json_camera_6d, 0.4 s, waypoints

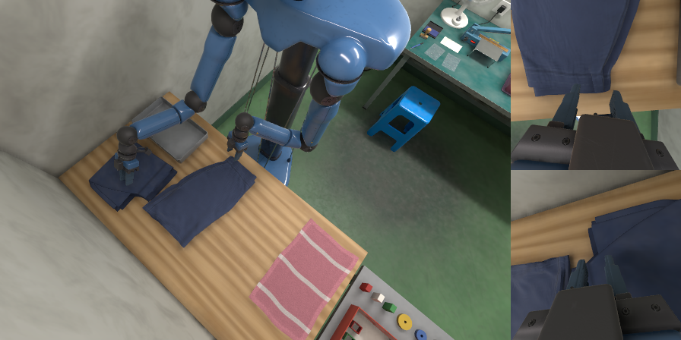R -563 42 1078, -31 78 54, -78 -53 32, 29. L -105 -79 1179, -27 52 81, -56 -77 31, 49. Base. Camera 1178, 8 -36 -93
{"right": {"position": [-0.563, 0.042, 1.078], "rotation": [-0.540, 0.326, -0.776, -0.784, -0.531, 0.323], "gripper": 0.029}, "left": {"position": [-0.105, -0.079, 1.179], "rotation": [-0.783, 0.372, -0.499, -0.562, -0.768, 0.309], "gripper": 0.049}, "base": [0.000, 0.000, 0.000]}

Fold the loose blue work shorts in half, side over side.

{"right": {"position": [-0.599, 0.008, 1.086], "rotation": [-0.492, 0.345, -0.799, -0.792, -0.558, 0.247], "gripper": 0.022}, "left": {"position": [-0.089, -0.063, 1.174], "rotation": [-0.890, 0.178, -0.420, -0.359, -0.842, 0.404], "gripper": 0.054}, "base": [0.000, 0.000, 0.000]}
